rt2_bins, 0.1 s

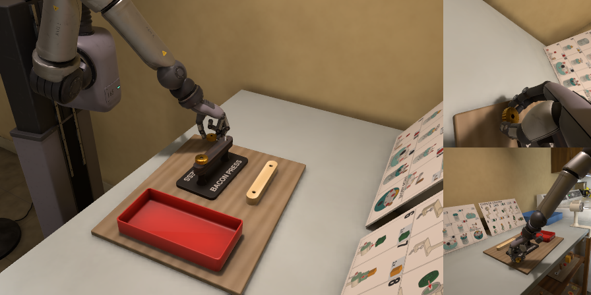R 444 -77 40, -1 -1 -100, 93 38 -1, 22, tips 13 22 104, 20 56 105, 5 58 105, -8 36 47. Base. Camera 682 -906 559, -21 81 -54, 96 26 3

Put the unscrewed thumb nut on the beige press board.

0 128 128 126 128 128 128 233 128 128 128 128 128 128 128 128 128 128 128 128 128 128 128
